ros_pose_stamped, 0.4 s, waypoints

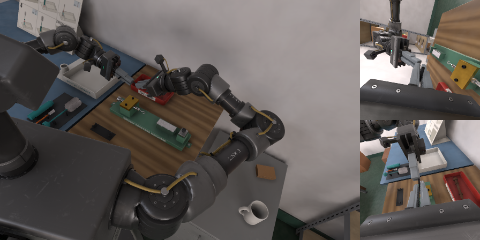R 535 -57 205, 24 80 -55, 96 -28 1, 5. L 541 -13 205, -27 -93 -26, 8 25 -97, 5. Base. Camera -79 -260 790, 64 2 -76, 21 -96 16
right_pose: {position: {x: 0.5354, y: -0.0573, z: 0.2047}, orientation: {x: -0.701, y: -0.531, z: -0.383, w: 0.282}}
right_gripper: {position: 0.0046}
left_pose: {position: {x: 0.5410, y: -0.0133, z: 0.2053}, orientation: {x: -0.112, y: -0.785, z: 0.603, w: 0.084}}
left_gripper: {position: 0.0046}
base: {forward: 0.0000, left: 0.0000, turn_left: 0.000}

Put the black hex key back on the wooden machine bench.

right_pose: {position: {x: 0.5354, y: -0.0574, z: 0.2047}, orientation: {x: -0.701, y: -0.531, z: -0.383, w: 0.282}}
right_gripper: {position: 0.0000}
left_pose: {position: {x: 0.5411, y: -0.0133, z: 0.2051}, orientation: {x: -0.112, y: -0.785, z: 0.604, w: 0.084}}
left_gripper: {position: 0.0216}
